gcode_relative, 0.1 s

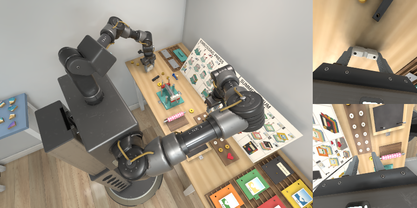R 570 -159 211, 0 0 -100, -99 12 0, 40. L 534 489 26, 0 0 -100, 98 19 0, 69. Base. Camera 68 -413 1027, 27 47 -84, 84 -54 -4

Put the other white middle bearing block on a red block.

T2 G91 G1 X-0.3 Y-0.5 Z8.3 A0.0 B0.0 C0.0 S59.0
